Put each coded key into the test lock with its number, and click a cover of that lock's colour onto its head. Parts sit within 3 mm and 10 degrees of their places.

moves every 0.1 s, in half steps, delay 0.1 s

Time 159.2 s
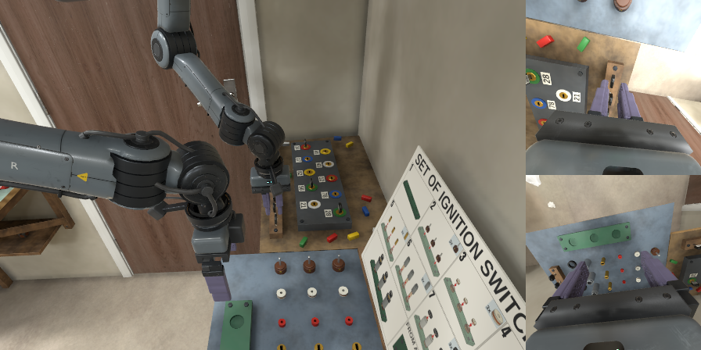C536 R473618343500600500501500600094e395523320 L493650413500600500400500502021e438554470

L500536500
L500530500
L500518502
L500506500
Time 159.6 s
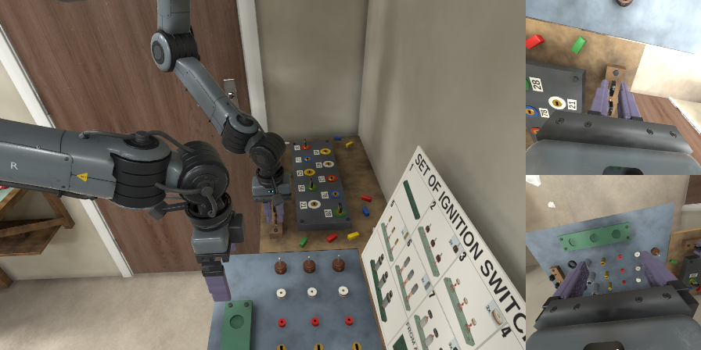C536 R473618343500600500501500600094e395523320 L494657413500600500400500502021e439555467

hold
L500500500500500500479
hold
hold
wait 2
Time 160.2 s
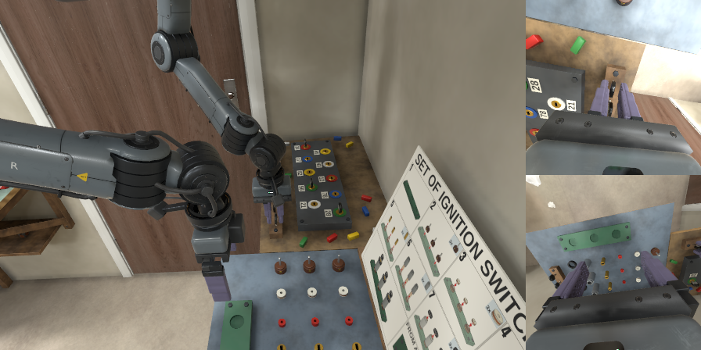C536 R473618343500600500501500600094e395523320 L494658413500600500400500502019e439555466

hold
hold
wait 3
L502466502
L505436510
